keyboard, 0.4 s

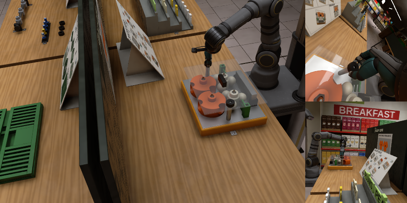R 182 810 1127, -1 100 -2, 10 2 99, 24, tips 11 24 104, 18 61 105, 2 59 106. Base. Camera 949, -5 67 74, 100 8 0

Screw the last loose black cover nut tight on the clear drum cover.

> a1 r1 e8 x15 thumb 1 -2 0 index 0 -1 0 middle 0 -1 -1
